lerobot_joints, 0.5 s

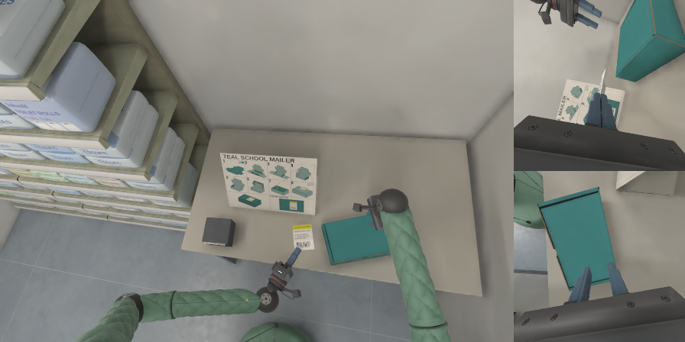R joints 37 22 -42 88 48 -99 -88, 797 -105 187, -4 15 -99, 79 61 6, 30. L joints -2 33 -54 113 -71 -52 7, 571 86 141, 99 -8 -8, -8 -6 -100, 0. Torso joints 939. Base. Camera 430 -79 1325, 28 36 -89, 49 -85 -19
{"right_j1.pos": 36.6, "right_j2.pos": 22.3, "right_j3.pos": -41.9, "right_j4.pos": 88.5, "right_j5.pos": 47.7, "right_j6.pos": -98.7, "right_j7.pos": -87.8, "right_grip.pos": 27, "left_j1.pos": -1.5, "left_j2.pos": 32.9, "left_j3.pos": -53.7, "left_j4.pos": 113.3, "left_j5.pos": -71.1, "left_j6.pos": -52.3, "left_j7.pos": 6.6, "left_grip.pos": 0, "t1.pos": 939.0, "forward.pos": 0.0, "left.pos": 0.0, "turn_left.pos": 0.0}

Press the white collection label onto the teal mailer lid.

{"right_j1.pos": 36.6, "right_j2.pos": 22.3, "right_j3.pos": -41.9, "right_j4.pos": 88.5, "right_j5.pos": 47.7, "right_j6.pos": -98.7, "right_j7.pos": -87.8, "right_grip.pos": 27, "left_j1.pos": 6.0, "left_j2.pos": 17.1, "left_j3.pos": -55.4, "left_j4.pos": 102.5, "left_j5.pos": -69.0, "left_j6.pos": -55.5, "left_j7.pos": -1.1, "left_grip.pos": 0, "t1.pos": 939.3, "forward.pos": 0.0, "left.pos": 0.1, "turn_left.pos": 0.0}
